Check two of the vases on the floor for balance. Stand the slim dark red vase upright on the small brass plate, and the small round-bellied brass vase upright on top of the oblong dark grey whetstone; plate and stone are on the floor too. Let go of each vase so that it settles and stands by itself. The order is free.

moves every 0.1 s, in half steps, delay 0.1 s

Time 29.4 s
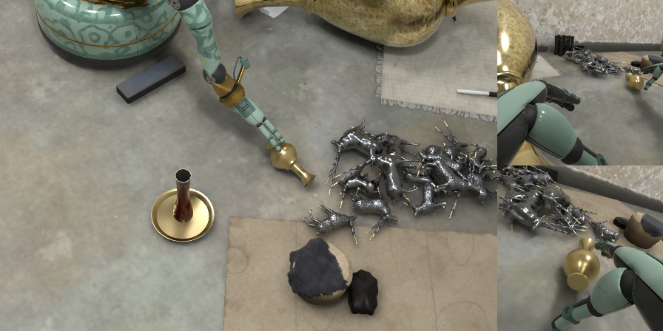C555 R535888550533592523560499420080t513505605i522621581m504629586e484801572 L514868648477562425406504533081t513510603i518411604m503411605e512794679

R534502540498486500500
R527512531500490500500
R513520517502496502500
R502518506
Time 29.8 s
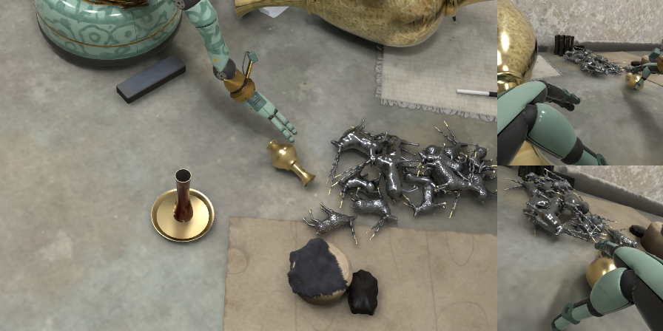C555 R541890557531592525566498425080t513505605i522621581m504629586e486805576 L514868648477562425406504533081t513510603i518411604m503411605e512794679

R496512496
R492506492500502500500
R490500490500504502500
R485494487500506500500
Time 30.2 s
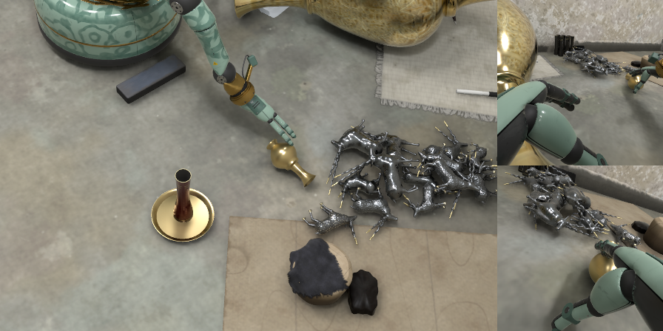C555 R540893556530592525565499424080t513505605i522621581m505629585e485808576 L514868648477562425406504533081t513510603i518411604m503411605e512794679

R481494483500506500500m498500501
R479494477500508500500m496499502
R479496471500510500500m495497503
R479498471502510502500m495499501
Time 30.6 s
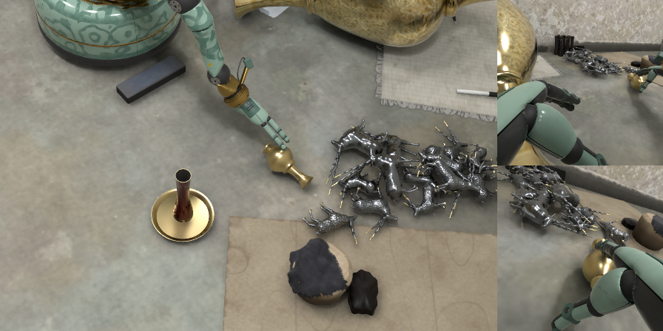C555 R537891552532592523561499421080t513505605i522621581m503630584e484806574 L514868648477562425406504533081t513510603i518411604m503411605e512794679

R479502471502510502500m497501498
R479504471502508502500m498501499
R483502471502508502500m501500500
R487488477502508500500m504498502
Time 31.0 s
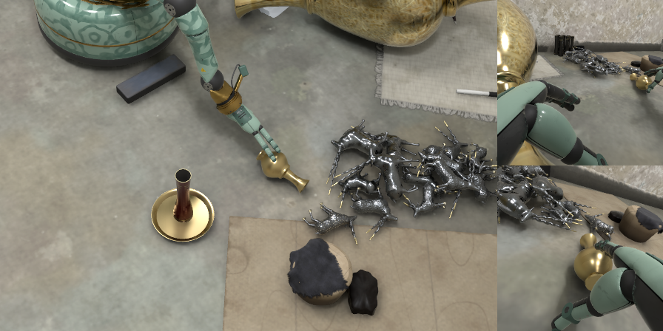C555 R532892545533592522555500417080t513505605i522621581m500632582e482805570 L514868648477562425406504533081t513510603i518411604m503411605e512794679

R491474482500506500500m507501499
R496478490m504503497
Rm500503496
Rm498499501
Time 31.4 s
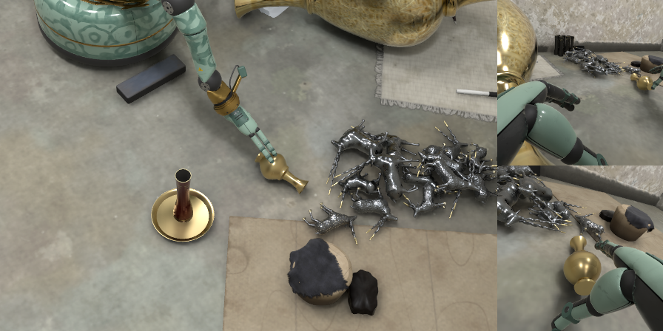C555 R531888541533592521552500415080t513505605i522621581m506632582e481802568 L514868648477562425406504533081t513510603i518411604m503411605e512794679

Rm498497503
R498496502500502498500t499506500i499485513m498477520
R490488502504510494500t499502500i496456524m499443522
R480482501508520492500i496460520m500447516
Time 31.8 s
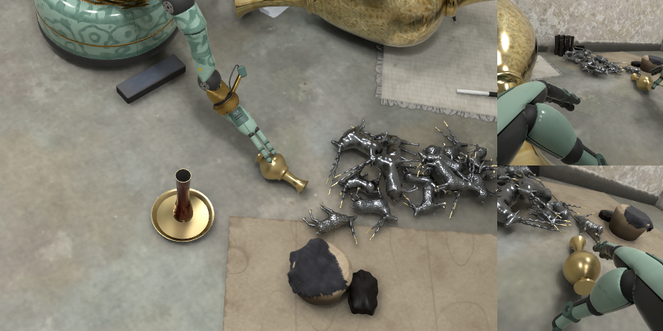C555 R530888542535591521551500414080t512508605i522612589m503619595e481802568 L514868648477562425406504533081t513510603i518411604m503411605e512794679

R480486499511526487500t498499500i497472510m500470505e504486504
R484492499511528485500t500499500i499485502m500489499e502494504
R488496497511528487500t499498499
R490500494513528487500t501497498
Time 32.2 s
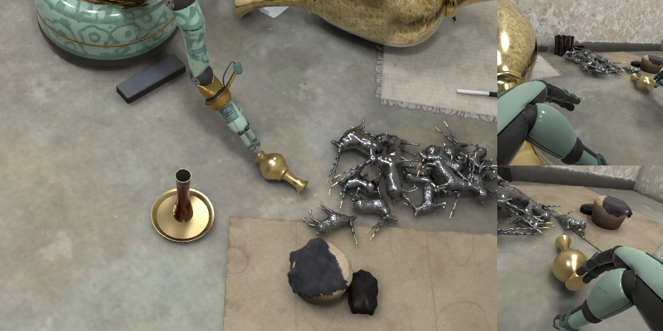C555 R527885541547586520533503406053t511509606i518574605m503574606e482798568 L514868648477562425406504533081t513510603i518411604m503411605e512794679

R492502496513530485500t501499499
R494502496511530485500m500499500
R494504494511528485500
R494506494511528485500
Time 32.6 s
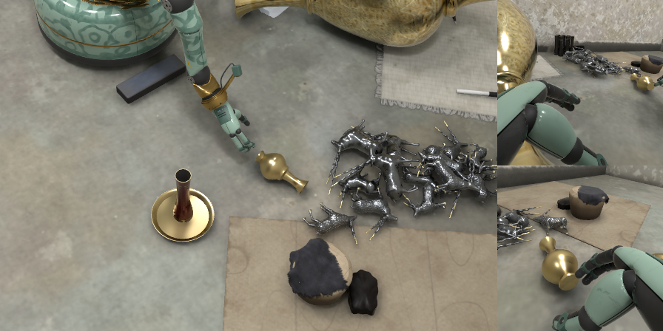C555 R526885540560578516512511401051t512507605i518571605m503572605e481799567 L514868648477562425406504533081t513510603i518411604m503411605e512794679

R496506494511528487500
R496508494511528487500
R496508494511530485500
R498508494513530485500
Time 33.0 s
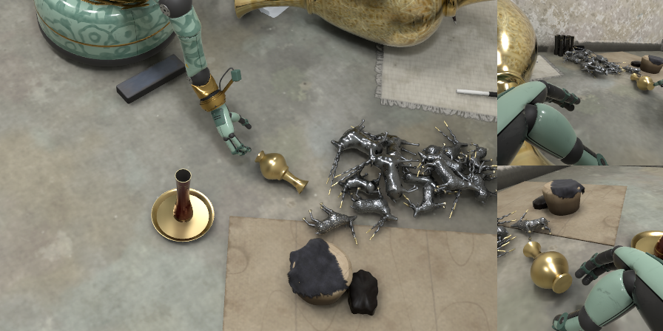C555 R525887538571570508492519402051t512507605i518571605m503572605e480802567 L514868648477562425406504533081t513510603i518411604m503411605e512794679

R498510494513528485500
R498510494511528487500
R500510494511530487500
R502510494511528485500
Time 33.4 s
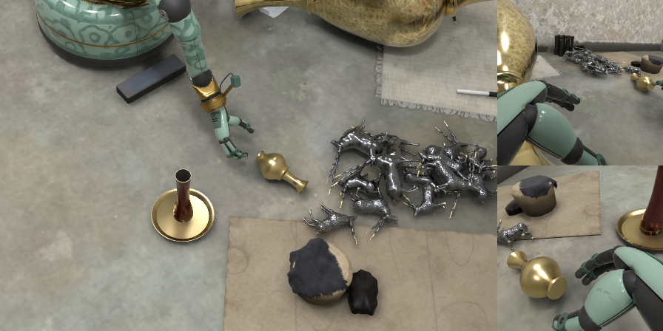C555 R525889536578562497473530409051t512507605i518571605m503572605e479806567 L514868648477562425406504533081t513510603i518411604m503411605e512794679

R502510494511528485500
R502510494511528487500
R504510494511526487500
R508508496510522490500
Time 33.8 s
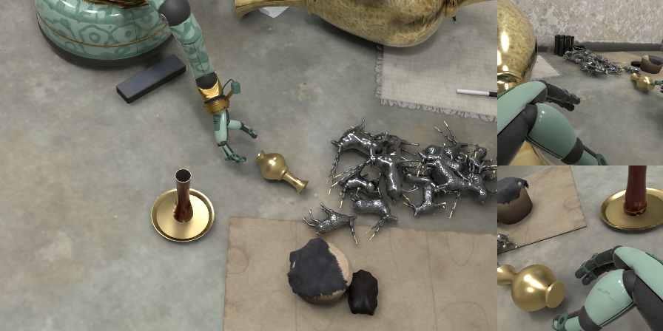C555 R526891535582555486459540418051t512507605i518571605m503572605e479810568 L514868648477562425406504533081t513510603i518411604m503411605e512794679

R508508498508518492500
R506508498506514494500
R504502498502508496500
hold
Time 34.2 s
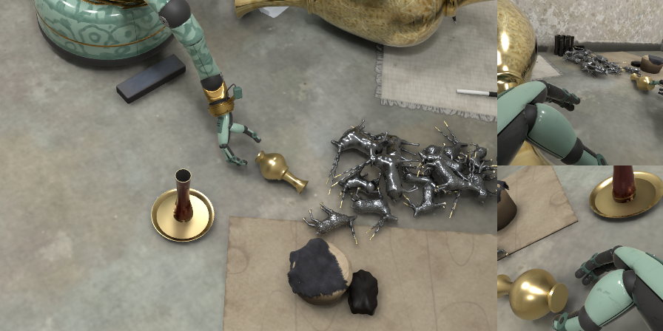C555 R527894533583551477451549428051t512507605i518571605m503572605e479814570 L514868648477562425406504533081t513510603i518411604m503411605e512794679

R498498502
hold
R500500498
R512504493
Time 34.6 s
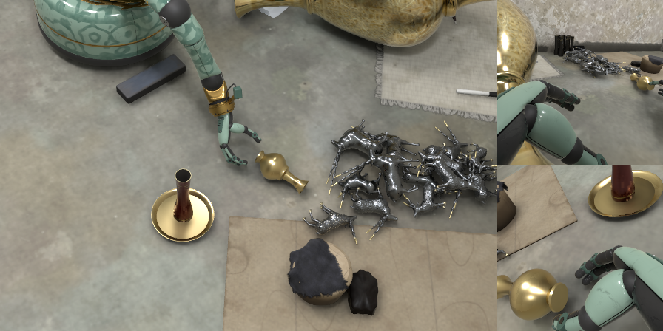C555 R528894533583550477450549428051t512507605i518571605m503572605e479814571 L514868648477562425406504533081t513510603i518411604m503411605e512794679

R522506489500498500500
R522506489
R518506493
R514504497
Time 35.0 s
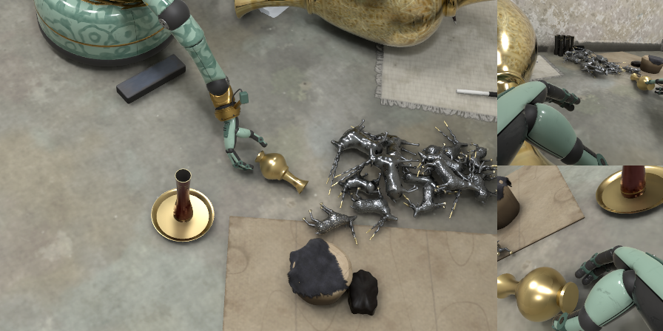C555 R532895531583550477451549428051t512507605i518571605m503572605e479819573 L514868648477562425406504533081t513510603i518411604m503411605e512794679

R508500498
R502498500
hold
hold
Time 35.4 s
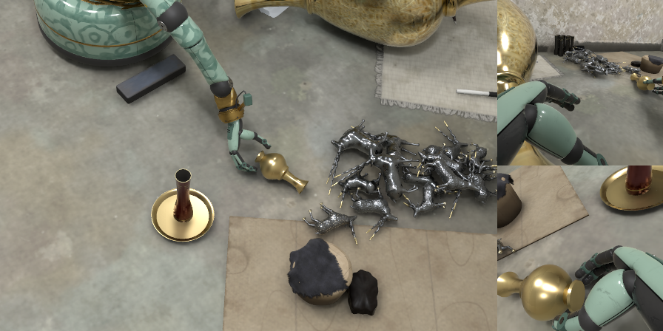C555 R534896531583550478451549428051t512507605i518571605m503572605e478823576 L514868648477562425406504533081t513510603i518411604m503411605e512794679

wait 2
Rt500504500i500494500m500495500
hold
Rt500504500i500494500m500495500
Rt500504500i500495500m500495500
Rt500504500i500495500m500495500
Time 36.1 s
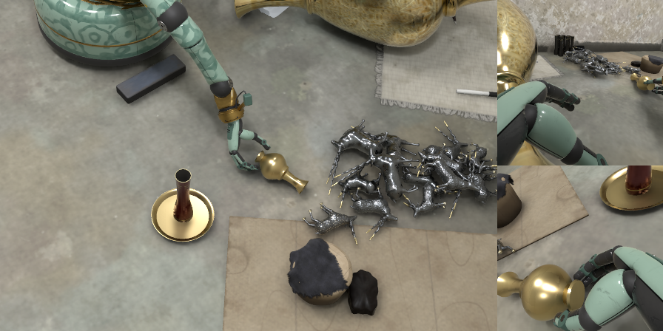C555 R534896531583550477451549428043t512511605i518566605m503567605e478823576 L514868648477562425406504533081t513510603i518411604m503411605e512794679

Rt500504500i500496500m500495500
Rt500504500i500496500m500495500
Rt500505500i500496500m500495500
Rt500505500i500496500m500495500
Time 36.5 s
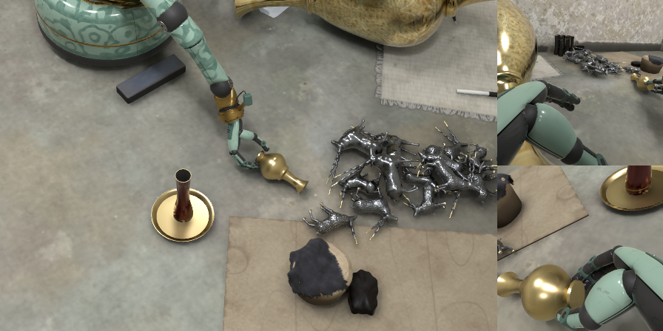C555 R534896531583550477451549428033t513515605i518560605m504561605e478823576 L514868648477562425406504533081t513510603i518411604m503411605e512794679

Rt500505500i500496500m500495500
Rt500502500i499500500m500499500
Rt500508498i500497499m500498499
Rt501513497i500494498m500497498
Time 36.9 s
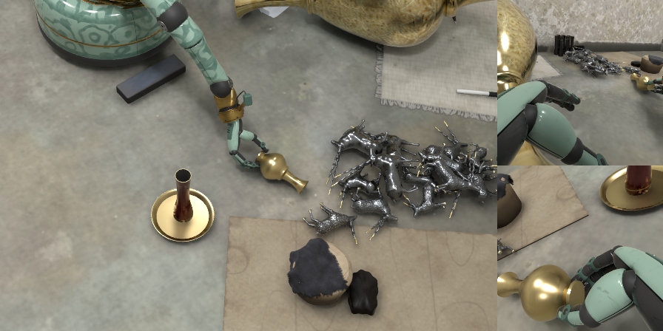C555 R534896531583550477451549428028t513518605i517558605m503558606e478823576 L514868648477562425406504533081t513510603i518411604m503411605e512794679

Rt501514496i500492498m500495498
Rt501513497i500491498m500493498
hold
Rt501511498
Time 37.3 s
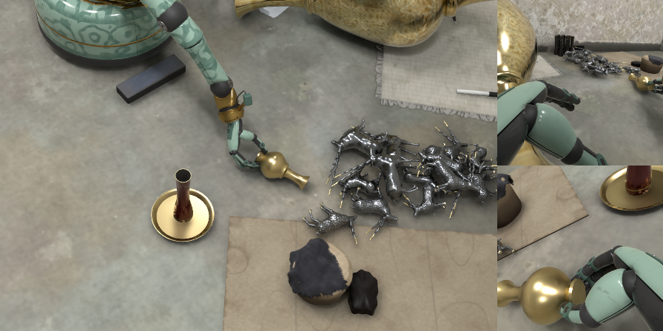C555 R534896531583550477451549428023t513521604i518557605m503558605e478823576 L514868648477562425406504533081t513510603i518411604m503411605e512794679

hold
hold
R484496507500494500500
R465496514498486500500
R449496520498478500500
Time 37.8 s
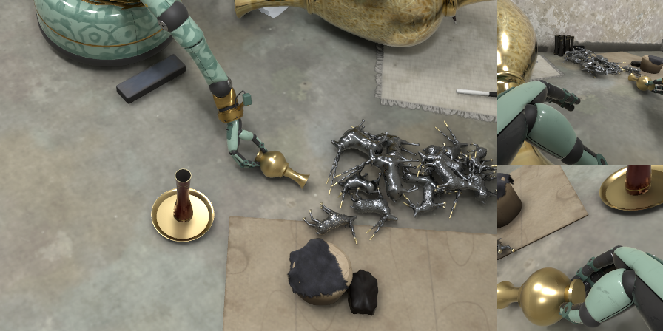C555 R532896531584551479452549427023t513521604i518556605m503558605e478821575 L514868648477562425406504533081t513510603i518411604m503411605e512794679

R443496527500472500500
R441496529502468500500
R441498529502464500500
R443498527500464500500
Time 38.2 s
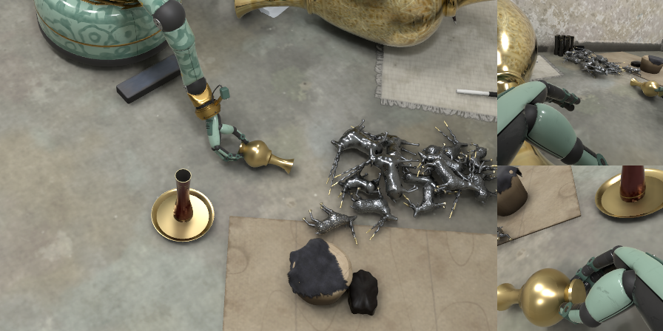C555 R521895537586550495467548419023t513521604i518556605m503557605e476812565 L514868648477562425406504533081t513510603i518411604m503411605e512794679

R445498525500464500500
R447498521500464500500
R447498519500464500500
R449500516500464500500
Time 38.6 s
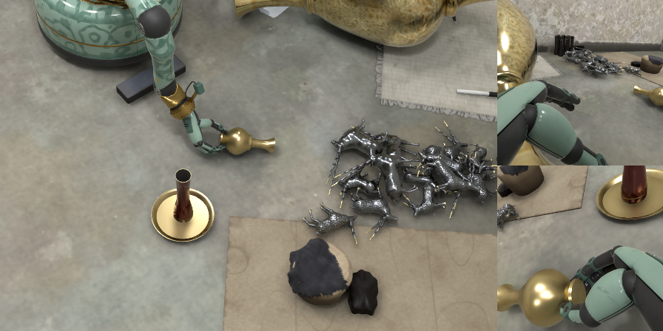C555 R508895543584550519490549413023t513521604i518556605m503557605e468810558 L514868648477562425406504533081t513510603i518411604m503411605e512794679

R453500512500464500500
R452500510500464500500
R454500506498464500500
R458502504500466500500
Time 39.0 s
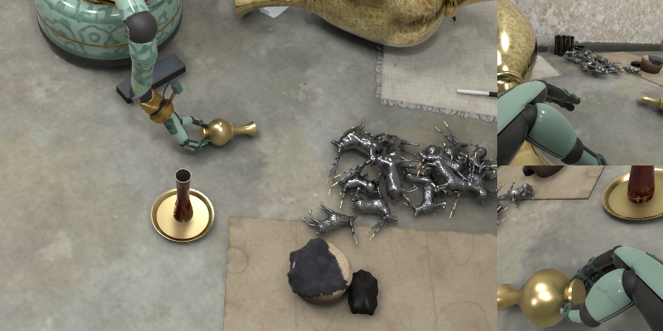C555 R497895547576550541514549414023t513521604i518556605m503557605e461810554 L514868648477562425406504533081t513510603i518411604m503411605e512794679

R462502502500468500500
R468500500500474500500
R474500497500478500500
R480500497500482500500
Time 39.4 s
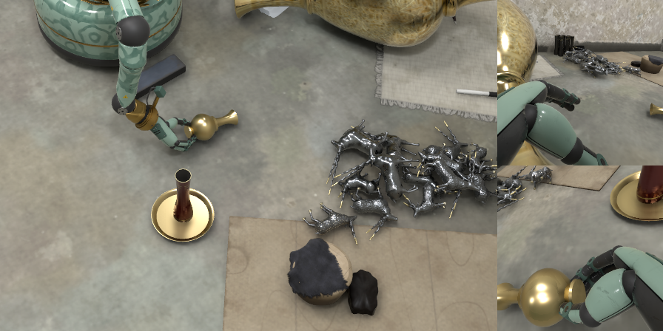C555 R488896548565550558534549419023t513521604i518556605m503557605e458812553 L514868648477562425406504533081t513510603i518411604m503411605e512794679

R488498497500488500500
R494498498
hold
hold
